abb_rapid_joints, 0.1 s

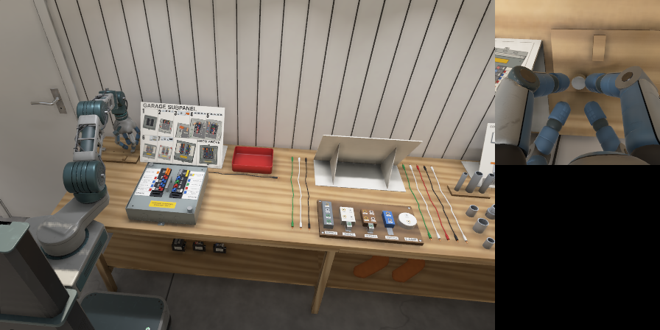R joints 17 -28 56 59 8 65 -42, 723 13 869, 0 -6 -100, 71 71 -5, 33, tips 0 -26 158, 26 0 158, 0 26 158, -26 0 158. Torso joints 596. Base. Camera -635 -696 1939, 76 6 -65, 9 -100 1
MoveAbsJ [17.4,-27.6,56.5,59.3,8.2,64.8,-42.3], vmax, fine, tool0;
g_MoveTo 33.3;
Set_thumb [0.0,-26.3,157.8];
Set_index [25.9,0.0,157.6];
Set_middle [0.0,26.0,157.6];
Set_ring [-26.4,0.0,157.6];
Set_torso [595.6];
Set_base [0.0,0.0,0.0];

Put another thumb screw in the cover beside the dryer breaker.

MoveAbsJ [17.6,-27.6,57.6,59.8,7.7,63.2,-41.8], vmax, fine, tool0;
g_MoveTo 33.1;
Set_thumb [0.0,-26.4,157.7];
Set_index [25.8,0.0,157.7];
Set_middle [0.0,25.7,157.5];
Set_ring [-26.4,0.0,157.0];
